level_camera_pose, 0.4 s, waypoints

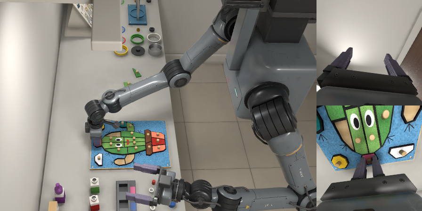R -155 1442 1024, 0 100 0, 8 0 -100, 21. L 12 1072 614, -98 3 18, -18 0 -98, 94. Base. Camera 1470, 6 75 65, 100 -8 0
R461861506500600500508500400021 L503768404402503518482500402094 B500500500

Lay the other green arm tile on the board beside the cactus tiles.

R461855506500600500508500400021
